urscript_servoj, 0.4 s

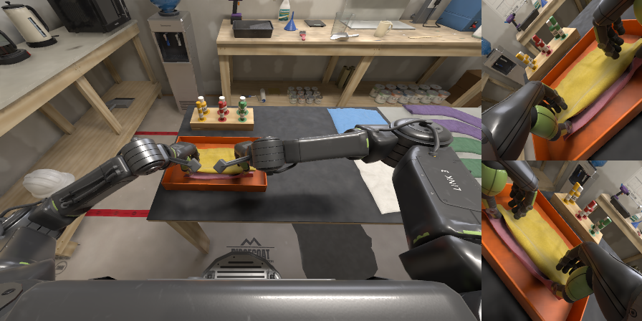R joints 83 28 -95 123 -139 79 -98, 420 -5 43, 4 2 -100, 94 33 5, 25, tips 15 25 124, 21 64 126, 4 66 125, -12 66 122, -28 68 109. L joints 38 50 -45 133 36 -85 48, 423 168 39, 6 0 -100, -97 23 -6, 23, tips 15 -27 124, 21 -64 126, 4 -66 125, -13 -64 122, -28 -71 109. Torso joints 354. Base. Head 0 52. Camera 97 1 495, 61 0 -79, 0 -100 0
servoj([1.4427, 0.4868, -1.6513, 2.1509, -2.4284, 1.3797, -1.7116]) # right
rq_move(189) # right
set_thumb([0.015, 0.025, 0.124]) # right
set_index([0.021, 0.064, 0.126]) # right
set_middle([0.004, 0.066, 0.125]) # right
set_ring([-0.012, 0.066, 0.122]) # right
set_little([-0.028, 0.068, 0.109]) # right
servoj([0.6707, 0.8688, -0.7857, 2.3247, 0.6263, -1.4884, 0.8445]) # left
rq_move(193) # left
set_thumb([0.015, -0.027, 0.124]) # left
set_index([0.021, -0.064, 0.126]) # left
set_middle([0.004, -0.066, 0.125]) # left
set_ring([-0.013, -0.064, 0.122]) # left
set_little([-0.028, -0.071, 0.109]) # left
set_torso([0.354])
set_base([0.000, 0.000, 0.0000])
set_head([0.0004, 0.9086])

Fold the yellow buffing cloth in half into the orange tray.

servoj([1.4419, 0.4875, -1.6544, 2.1645, -2.4405, 1.3895, -1.7018]) # right
rq_move(228) # right
set_thumb([0.015, 0.031, 0.124]) # right
set_index([0.021, 0.053, 0.126]) # right
set_middle([0.004, 0.058, 0.126]) # right
set_ring([-0.012, 0.058, 0.122]) # right
set_little([-0.028, 0.059, 0.109]) # right
servoj([0.6565, 0.8792, -0.7846, 2.3427, 0.6090, -1.4807, 0.8538]) # left
rq_move(236) # left
set_thumb([0.015, -0.035, 0.125]) # left
set_index([0.021, -0.053, 0.126]) # left
set_middle([0.004, -0.058, 0.125]) # left
set_ring([-0.013, -0.054, 0.121]) # left
set_little([-0.028, -0.061, 0.109]) # left
set_base([0.000, 0.000, 0.0003])
set_head([0.0020, 0.9087])
